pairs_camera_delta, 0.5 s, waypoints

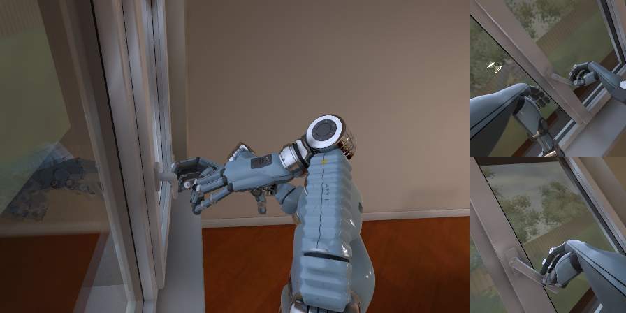R -148 75 726, -64 58 -50, -76 -58 30, 3, tips 16 79 125, 25 97 127, 6 100 127, -11 95 121, -28 97 106. L -8 102 585, -8 84 53, 99 10 -1, 108, tips 16 -23 126, 25 -155 127, 6 -155 127, -11 -156 122, -28 -156 103. Camera 1918, 8 -84 -53

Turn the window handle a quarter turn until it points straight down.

R: position x=-2 y=+37 z=-32 rotation rx=-27.6 ry=+0.1 rz=-5.4 grip=-3 thumb thumb_x=+1 thumb_y=+2 thumb_z=-1 index index_x=-1 index_y=-2 index_z=-1 middle middle_x=+0 middle_y=-3 middle_z=+0 ring ring_x=+0 ring_y=+1 ring_z=+1 little little_x=+0 little_y=+0 little_z=+0 | L: position x=-1 y=+0 z=+0
